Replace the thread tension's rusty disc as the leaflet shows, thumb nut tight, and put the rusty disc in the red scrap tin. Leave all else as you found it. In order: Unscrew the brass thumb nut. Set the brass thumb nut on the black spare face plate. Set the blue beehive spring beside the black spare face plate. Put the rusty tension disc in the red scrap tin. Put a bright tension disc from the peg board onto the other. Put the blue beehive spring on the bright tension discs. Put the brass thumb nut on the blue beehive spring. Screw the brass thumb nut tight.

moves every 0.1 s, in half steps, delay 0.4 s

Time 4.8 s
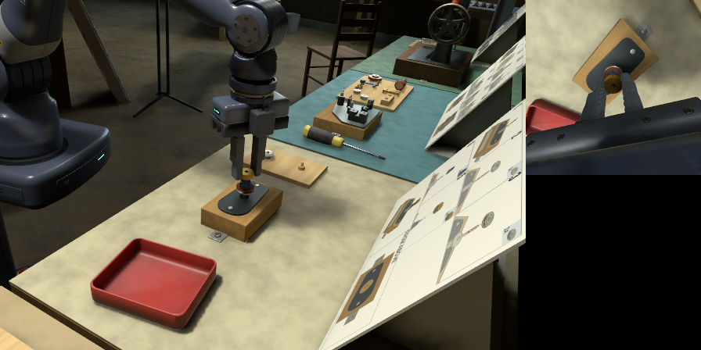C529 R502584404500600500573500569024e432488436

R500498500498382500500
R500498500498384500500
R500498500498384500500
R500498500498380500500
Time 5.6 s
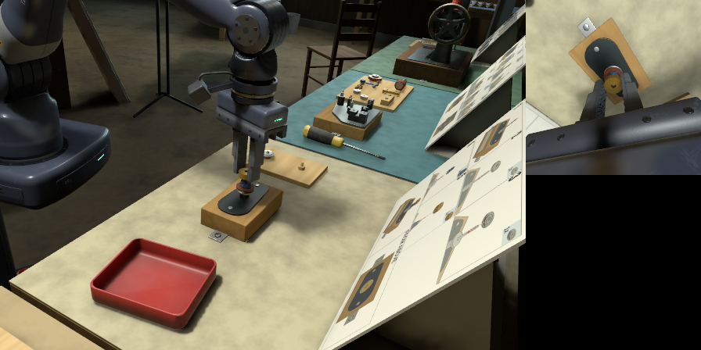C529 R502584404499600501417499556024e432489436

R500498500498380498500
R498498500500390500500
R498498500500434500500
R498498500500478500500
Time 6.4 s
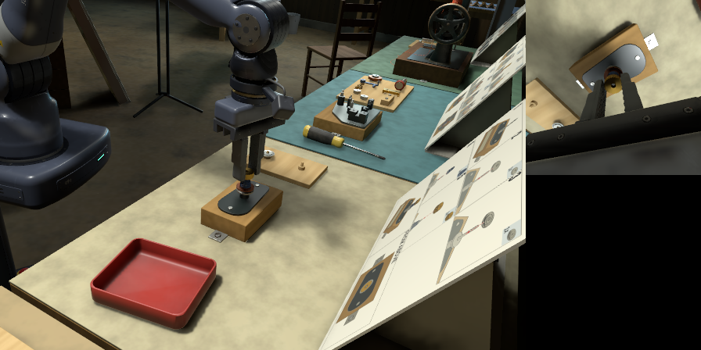C529 R502584404500600500432500427024e432488436

hold
hold
R498500500500508500500
R498500500500550500500
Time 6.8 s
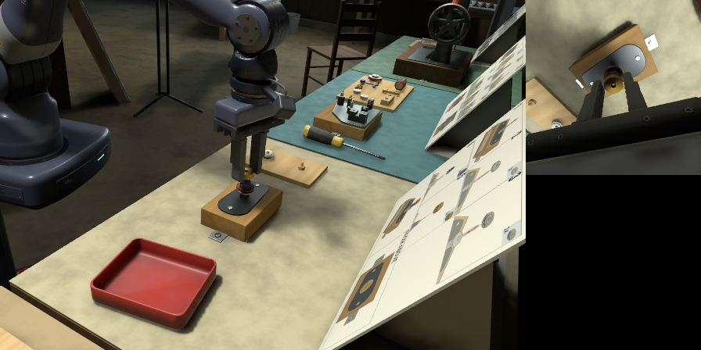C529 R502584404500600500432500426032e432488436

R498500500500594500500
R498498500500614498500
R498498500500616498500
R498498500502618500500
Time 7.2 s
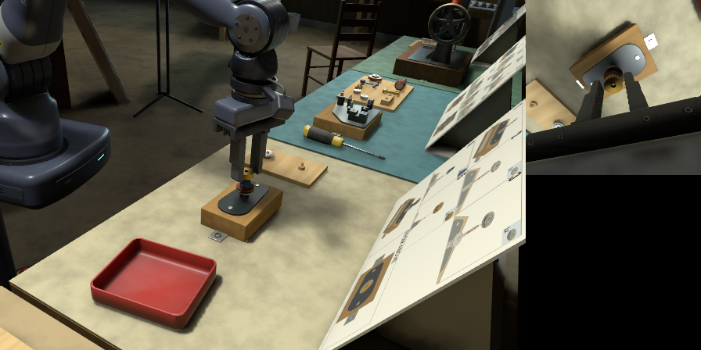C529 R502584404500600500421500438032e432488436

R500500500502618500500
R500500500500618500500
R498500502500618500500
R498498502502618500500
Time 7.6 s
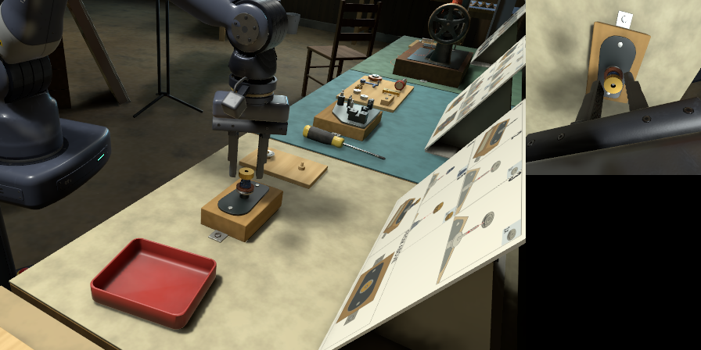C529 R502584404500600500402500521032e432488436

R498498500502618498500
R498500498500618500500
R498500500500616500500
R498498500502618500500
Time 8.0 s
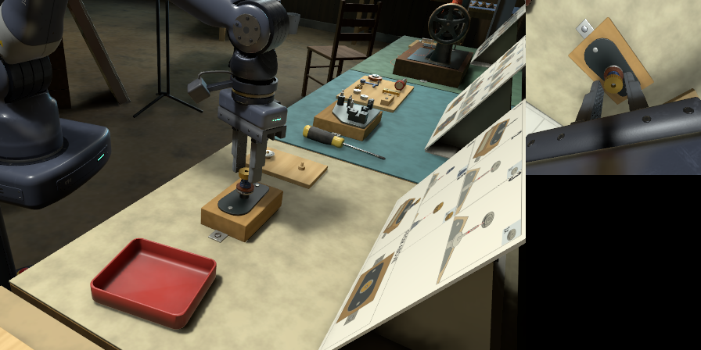C529 R502584404500600500455500589032e432488436

R498498500502618498500
R498500500500618498500
R498500500500618500500
R498498500502618500500
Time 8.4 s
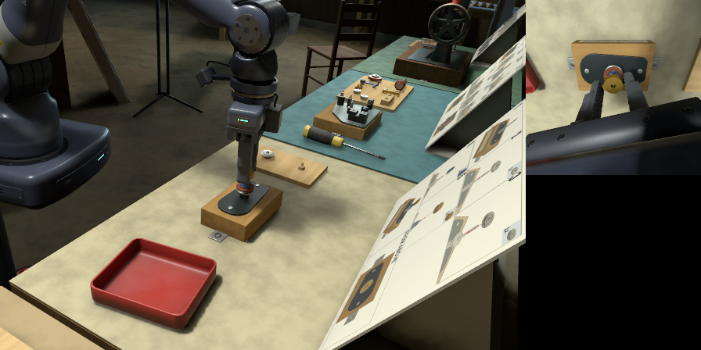C529 R502584404500600500542500591032e432488436

R498498500502620500500
R498498500500616498500
R498500500500618498500
R498500500502616500500
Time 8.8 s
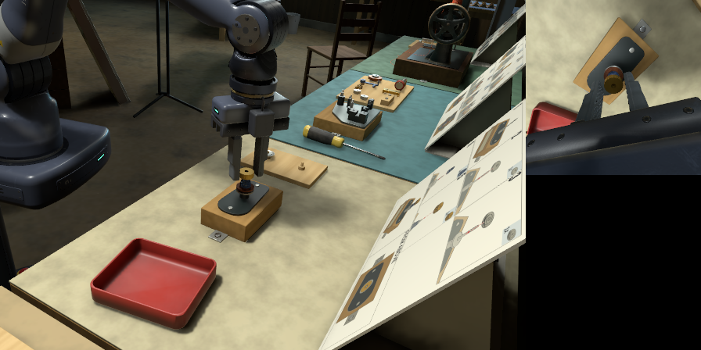C529 R502584404500600500597500524032e432488436

R498498500502616500500
R498498500500616500500
R498498500500610500468
R500500500500570500500
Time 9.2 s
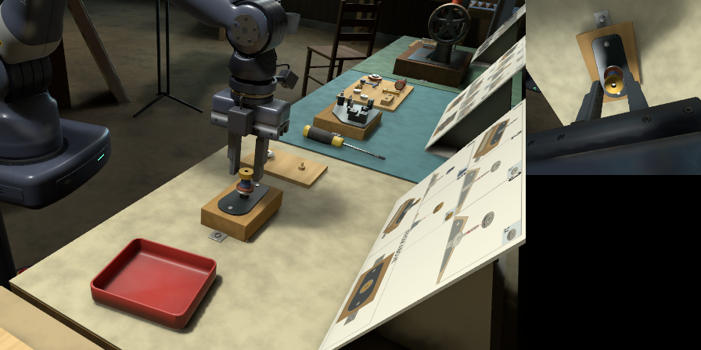C529 R502584404500600500579500439032e432488436

hold
hold
R498500500500492498500
R498500500500450498500
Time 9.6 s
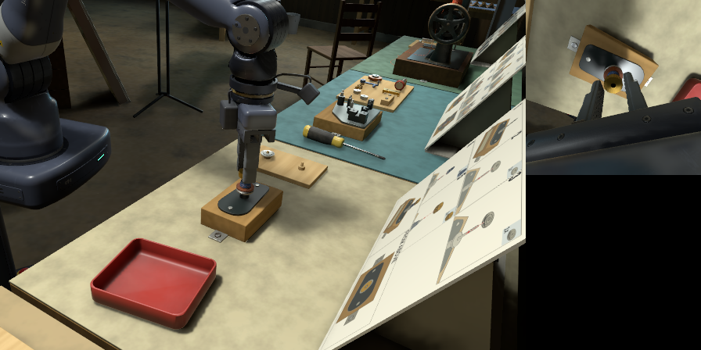C529 R502584404500600500518500402025e432488436

R498500500498406500500
R498500500498386500500
R498500500498382500500
R498500500498382500500
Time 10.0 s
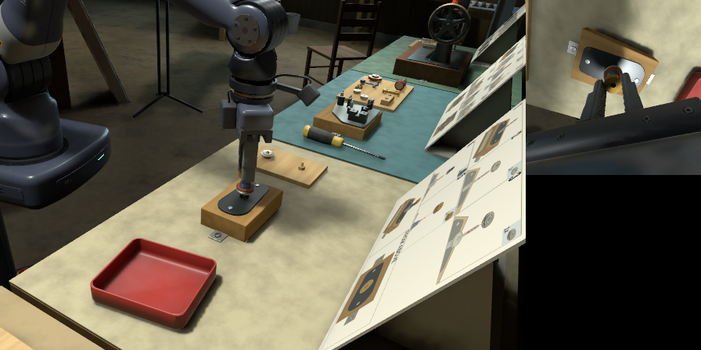C529 R502584404500600500532500405024e432488436

R498498500498382500500
R498498500498384500500
R498498500498380500500
R498498500498380500500
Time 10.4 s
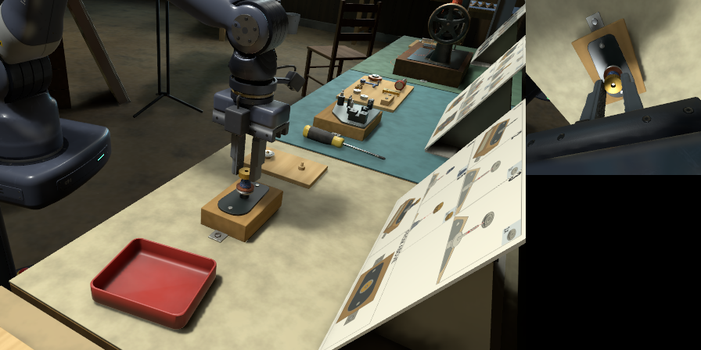C529 R502584404500600500594500465024e432488436

R498498500500384500500
R498498500500382500500
R498498500498382500500
R496498500498382500500
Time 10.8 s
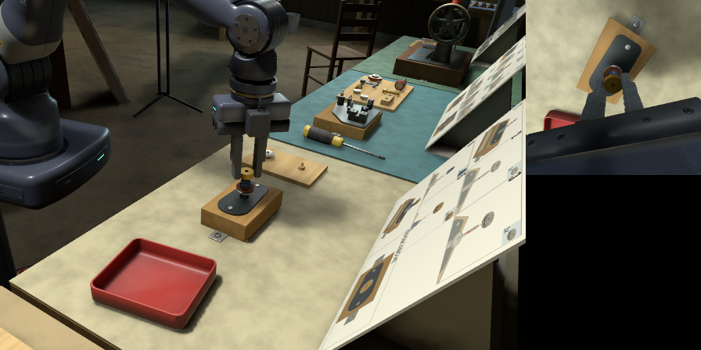C529 R502584404500600500586500550024e432488436

R496498500498382500500
R496498500498382502500
R496498500496384502500
R496498500498382500500
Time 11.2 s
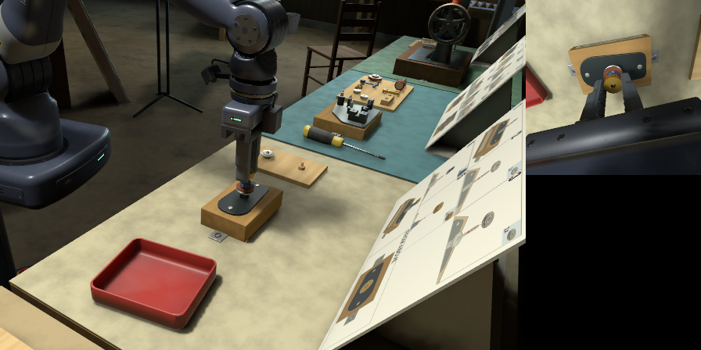C529 R502584404501600501515499599024e432488436

R498498500498382500500
R498498500498382500500
R498498500498380500500
R498498500498384500500
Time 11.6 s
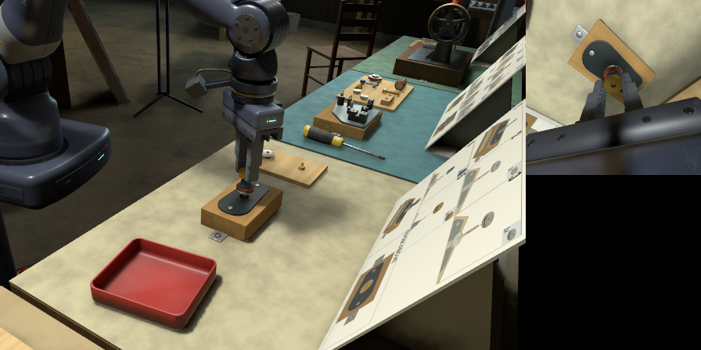C529 R502584404500600501432499573024e432488436

R498498500498384498500
R498498500500384500500
R498498500500390500500
R498498500500432500500
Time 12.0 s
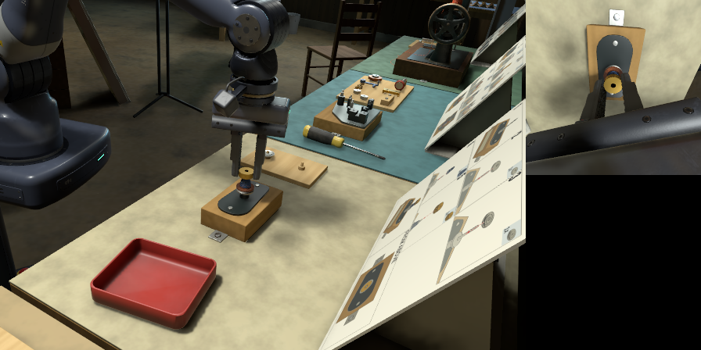C529 R502584404500600500400500492024e432488436

hold
hold
hold
R498498500500500500510
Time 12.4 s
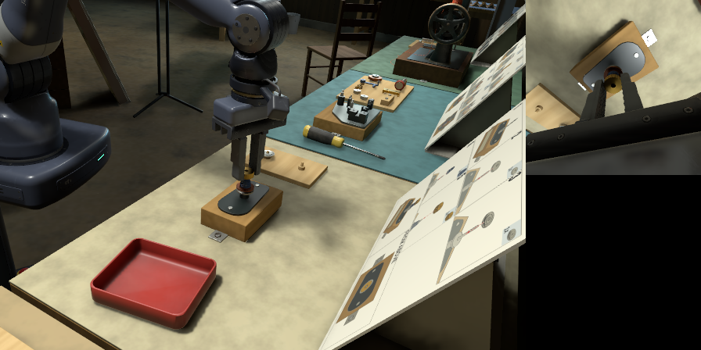C529 R502584404500600500431500427024e432488436

R498498500500500500508
hold
hold
R498500500500526498500
R498500500500574498500
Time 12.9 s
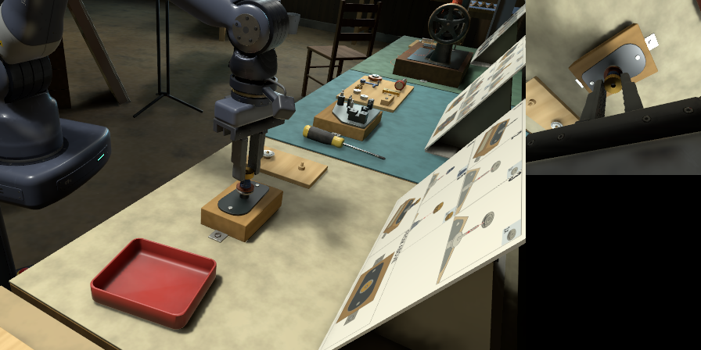C529 R502584404500600500432500426031e432488436

R498498500500606500500
R500498500500616500500
R500500500502618500500
R498500500502618500500
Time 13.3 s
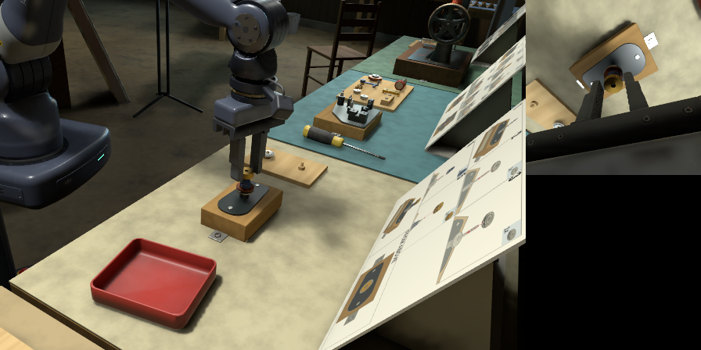C529 R502584404500600500422500438032e432488436

R498498500500616500500
R498498500500616500500
R498498500502618500500
R498498500502618500500
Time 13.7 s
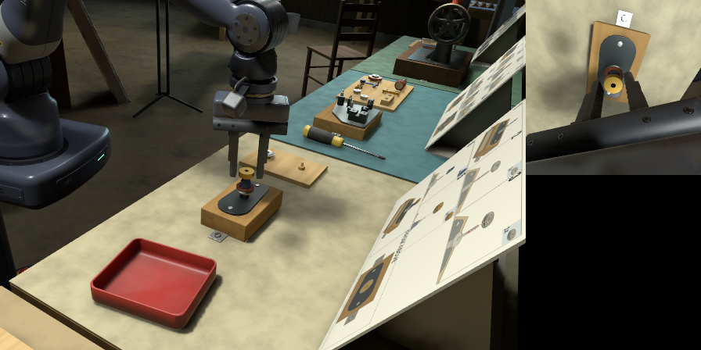C529 R502584404500600500402500521032e432488436

R498500500500616500500
R498500500500618500500
R498498500500616498500
R498498500500618498500
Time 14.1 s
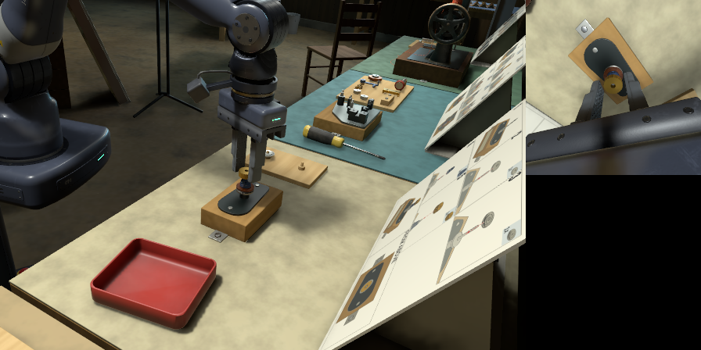C529 R502584404500600500456500590032e432488436

R498498500502618500500
R498500500502618500500
R498500500502616498500
R498498500500618498500
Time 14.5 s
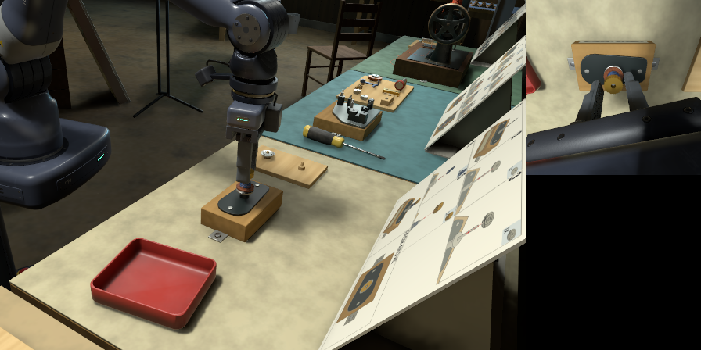C529 R502584404500600500542500591032e432488436

R498498500500620500500
R500498500502616500500
R500498500502616500500
R498500500500616500500
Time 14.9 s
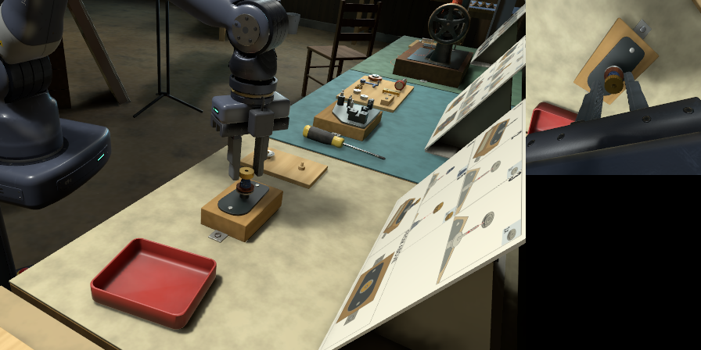C529 R502584404500600500597500524032e432488436

R498500500500618498500
R498498500500618498500
R498498500500592500468
R498498500500544500500
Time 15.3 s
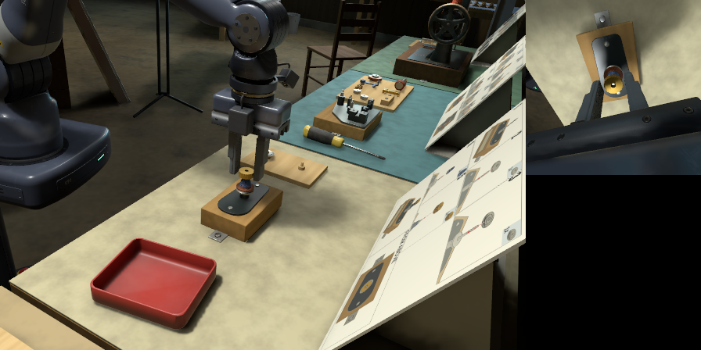C529 R502584404500600500579501439032e432488436

hold
hold
R498498500500472500500
R498498500500426500500
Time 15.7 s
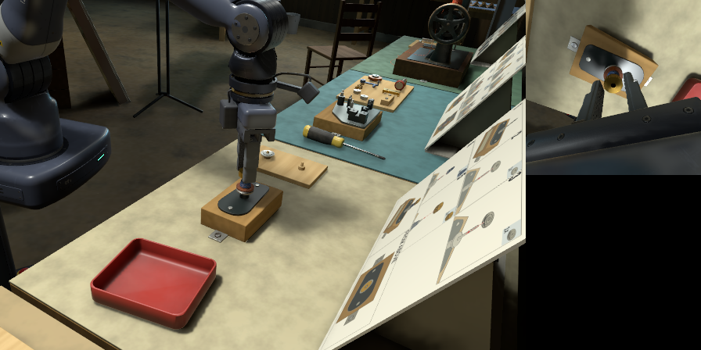C529 R502584404500600500518500402024e432488436

R498498500500394500500
R498498500500384500500
R498498500498382500500
R498498500498382500500
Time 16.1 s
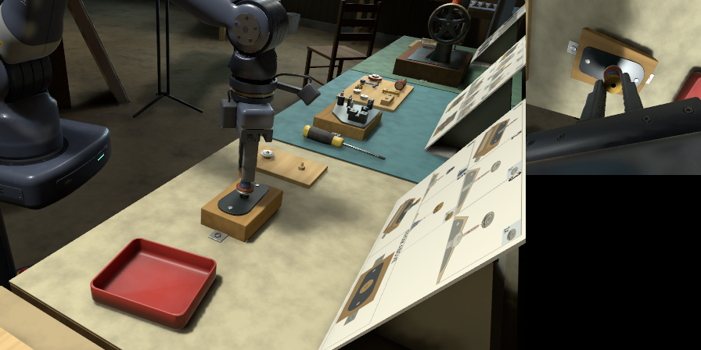C529 R502584404500600500532500405024e432488436

R498498500498382500500
R498498500498384500500
R498498500498382500500
R498498500498382500500
